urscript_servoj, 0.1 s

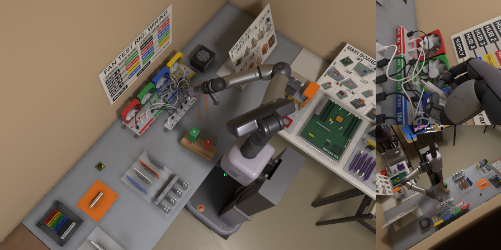R joints 125 79 33 126 -131 -16 19, 465 -174 967, 37 3 -93, 61 74 28, 0, tips 15 30 89, 16 47 91, 5 38 52, -8 37 46. Torso joints 829. Base. Camera 73 456 2443, 19 -31 -93, -79 -61 5
servoj([2.1812, 1.3799, 0.5706, 2.2000, -2.2829, -0.2765, 0.3294])
rq_move(254)
set_thumb([0.015, 0.030, 0.089])
set_index([0.016, 0.047, 0.091])
set_middle([0.005, 0.038, 0.052])
set_ring([-0.008, 0.037, 0.046])
set_torso([0.829])
set_base([0.000, 0.000, 0.0000])

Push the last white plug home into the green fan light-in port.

servoj([1.9997, 1.3393, 0.7663, 2.2232, -2.6062, -0.4079, 0.6487])
rq_move(255)
set_thumb([0.016, 0.044, 0.082])
set_index([0.019, 0.032, 0.081])
set_ring([-0.009, 0.037, 0.046])
set_torso([0.828])
set_base([0.000, 0.000, -0.0001])
